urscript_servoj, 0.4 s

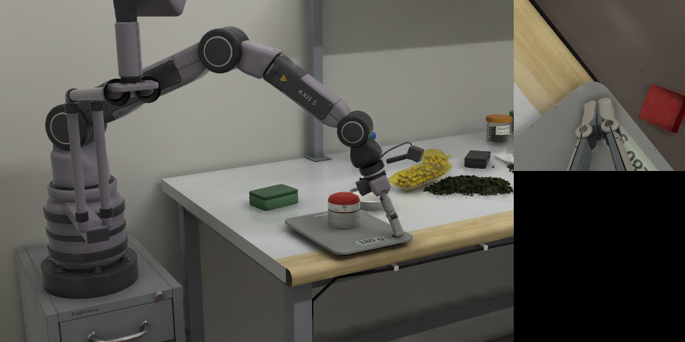R joints 43 60 66 0 30 161, 479 -438 786, 29 -26 -92, -42 -90 12, 0. Camera -296 -1486 1240, 41 87 -26, 90 -43 -3
servoj([0.7422, 1.0543, 1.1532, 0.0075, 0.5322, 2.8059])
rq_move(255)

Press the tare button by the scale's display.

servoj([0.7428, 0.9745, 1.1682, 0.0065, 0.6002, 2.8065])
rq_move(254)
